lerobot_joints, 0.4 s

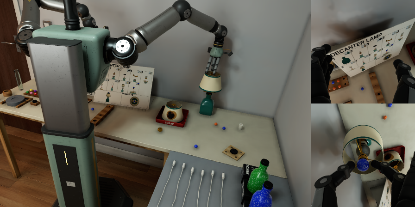R joints -41 140 -24 61 -21 63 -47, 496 -709 330, 0 1 -100, -95 30 0, 32, tips 0 -26 145, 23 97 134, 0 24 146, -23 99 132. L joints 123 28 -102 125 -63 -6 -112, 515 0 384, 49 -30 -82, -52 -86 0, 126, tips 0 73 145, 23 -71 147, 0 -71 146, -23 -71 147. Torso joints 754. Base. Camera -949 -519 826, 87 11 -48, 15 -99 5
{"right_j1.pos": -41.1, "right_j2.pos": 139.6, "right_j3.pos": -24.2, "right_j4.pos": 61.3, "right_j5.pos": -21.1, "right_j6.pos": 62.8, "right_j7.pos": -46.5, "right_grip.pos": 25, "right_thumb_x.pos": 0.0, "right_thumb_y.pos": -25.9, "right_thumb_z.pos": 145.0, "right_index_x.pos": 23.0, "right_index_y.pos": 97.5, "right_index_z.pos": 133.7, "right_middle_x.pos": 0.0, "right_middle_y.pos": 23.8, "right_middle_z.pos": 146.1, "right_ring_x.pos": -23.0, "right_ring_y.pos": 99.1, "right_ring_z.pos": 132.3, "left_j1.pos": 123.2, "left_j2.pos": 28.0, "left_j3.pos": -101.7, "left_j4.pos": 125.1, "left_j5.pos": -62.8, "left_j6.pos": -6.3, "left_j7.pos": -111.5, "left_grip.pos": 100, "left_thumb_x.pos": 0.0, "left_thumb_y.pos": 73.1, "left_thumb_z.pos": 144.5, "left_index_x.pos": 23.0, "left_index_y.pos": -70.9, "left_index_z.pos": 146.5, "left_middle_x.pos": 0.0, "left_middle_y.pos": -71.0, "left_middle_z.pos": 146.2, "left_ring_x.pos": -23.0, "left_ring_y.pos": -71.2, "left_ring_z.pos": 146.9, "t1.pos": 753.8, "forward.pos": 0.0, "left.pos": 0.0, "turn_left.pos": 0.0}

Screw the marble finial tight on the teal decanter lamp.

{"right_j1.pos": -42.3, "right_j2.pos": 142.8, "right_j3.pos": -33.6, "right_j4.pos": 62.6, "right_j5.pos": 0.9, "right_j6.pos": 63.8, "right_j7.pos": -80.5, "right_grip.pos": 20, "right_thumb_x.pos": 0.0, "right_thumb_y.pos": -21.0, "right_thumb_z.pos": 145.0, "right_index_x.pos": 23.0, "right_index_y.pos": 102.6, "right_index_z.pos": 128.9, "right_middle_x.pos": 0.0, "right_middle_y.pos": 19.8, "right_middle_z.pos": 147.1, "right_ring_x.pos": -23.0, "right_ring_y.pos": 102.3, "right_ring_z.pos": 129.6, "left_j1.pos": 123.2, "left_j2.pos": 28.0, "left_j3.pos": -101.6, "left_j4.pos": 125.1, "left_j5.pos": -62.8, "left_j6.pos": -6.3, "left_j7.pos": -111.5, "left_grip.pos": 100, "left_thumb_x.pos": 0.0, "left_thumb_y.pos": 72.8, "left_thumb_z.pos": 144.6, "left_index_x.pos": 23.0, "left_index_y.pos": -70.6, "left_index_z.pos": 146.4, "left_middle_x.pos": 0.0, "left_middle_y.pos": -70.1, "left_middle_z.pos": 146.3, "left_ring_x.pos": -23.0, "left_ring_y.pos": -71.8, "left_ring_z.pos": 146.1, "t1.pos": 753.8, "forward.pos": -0.1, "left.pos": -0.1, "turn_left.pos": 0.0}
